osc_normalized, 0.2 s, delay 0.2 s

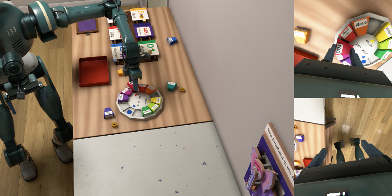R 417 2 227, 0 0 -100, 0 -100 0, 110. L 383 479 60, -1 0 -100, 99 -15 -1, 44. Base. Camera 1372 -55 1173, -58 36 -73, 53 85 0

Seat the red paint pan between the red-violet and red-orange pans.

[0.000, 0.000, 0.000, 0.000, 0.000, 0.000, -1.00, 0.002, -0.001, -0.060, 0.000, 0.000, 0.000, 0.26, 0.000, 0.000, 0.000]
